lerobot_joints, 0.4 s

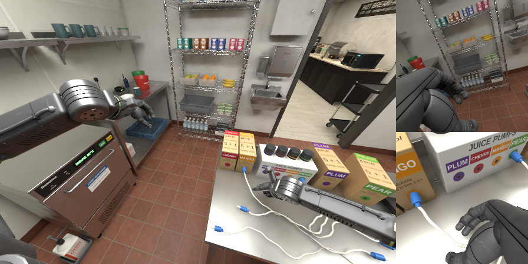R joints 69 51 -98 105 44 -52 136, 530 -163 96, 14 63 -76, 60 -66 -44, 33, tips 13 17 104, 20 62 105, 6 62 105, -9 33 55, -18 33 50. L joints 89 83 -65 131 67 -69 76, 481 287 429, 31 -31 -90, -92 -33 -21, 32, tips 13 -17 104, 20 -62 105, 5 -62 105, -8 -34 55, -18 -33 50. Torso joints 847. Base. Camera 138 22 681, 77 20 -60, 25 -97 0
{"right_j1.pos": 68.7, "right_j2.pos": 51.1, "right_j3.pos": -97.8, "right_j4.pos": 105.0, "right_j5.pos": 43.6, "right_j6.pos": -52.3, "right_j7.pos": 135.9, "right_grip.pos": 41, "right_thumb_x.pos": 12.7, "right_thumb_y.pos": 16.6, "right_thumb_z.pos": 104.4, "right_index_x.pos": 19.7, "right_index_y.pos": 62.1, "right_index_z.pos": 105.2, "right_middle_x.pos": 5.5, "right_middle_y.pos": 62.2, "right_middle_z.pos": 104.9, "right_ring_x.pos": -8.5, "right_ring_y.pos": 33.4, "right_ring_z.pos": 55.1, "right_little_x.pos": -18.1, "right_little_y.pos": 33.0, "right_little_z.pos": 49.9, "left_j1.pos": 89.0, "left_j2.pos": 83.5, "left_j3.pos": -65.4, "left_j4.pos": 130.8, "left_j5.pos": 67.2, "left_j6.pos": -69.5, "left_j7.pos": 76.1, "left_grip.pos": 40, "left_thumb_x.pos": 12.8, "left_thumb_y.pos": -17.0, "left_thumb_z.pos": 104.1, "left_index_x.pos": 19.6, "left_index_y.pos": -61.5, "left_index_z.pos": 105.1, "left_middle_x.pos": 5.3, "left_middle_y.pos": -61.6, "left_middle_z.pos": 104.9, "left_ring_x.pos": -8.3, "left_ring_y.pos": -33.6, "left_ring_z.pos": 55.5, "left_little_x.pos": -17.8, "left_little_y.pos": -32.9, "left_little_z.pos": 50.2, "t1.pos": 846.9, "forward.pos": 0.0, "left.pos": 0.0, "turn_left.pos": 0.0}

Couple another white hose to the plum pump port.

{"right_j1.pos": 68.6, "right_j2.pos": 55.1, "right_j3.pos": -103.5, "right_j4.pos": 112.2, "right_j5.pos": 29.0, "right_j6.pos": -49.5, "right_j7.pos": 128.9, "right_grip.pos": 41, "right_thumb_x.pos": 12.9, "right_thumb_y.pos": 16.7, "right_thumb_z.pos": 104.4, "right_index_x.pos": 19.7, "right_index_y.pos": 62.1, "right_index_z.pos": 105.2, "right_middle_x.pos": 5.5, "right_middle_y.pos": 62.7, "right_middle_z.pos": 104.9, "right_ring_x.pos": -8.6, "right_ring_y.pos": 33.5, "right_ring_z.pos": 55.2, "right_little_x.pos": -17.5, "right_little_y.pos": 33.2, "right_little_z.pos": 49.4, "left_j1.pos": 88.8, "left_j2.pos": 83.5, "left_j3.pos": -65.6, "left_j4.pos": 130.9, "left_j5.pos": 67.0, "left_j6.pos": -69.3, "left_j7.pos": 76.2, "left_grip.pos": 40, "left_thumb_x.pos": 12.9, "left_thumb_y.pos": -17.1, "left_thumb_z.pos": 104.3, "left_index_x.pos": 20.1, "left_index_y.pos": -61.6, "left_index_z.pos": 105.2, "left_middle_x.pos": 5.3, "left_middle_y.pos": -61.4, "left_middle_z.pos": 105.0, "left_ring_x.pos": -8.4, "left_ring_y.pos": -33.1, "left_ring_z.pos": 55.5, "left_little_x.pos": -17.2, "left_little_y.pos": -32.9, "left_little_z.pos": 50.2, "t1.pos": 848.2, "forward.pos": -0.1, "left.pos": 0.0, "turn_left.pos": 0.0}
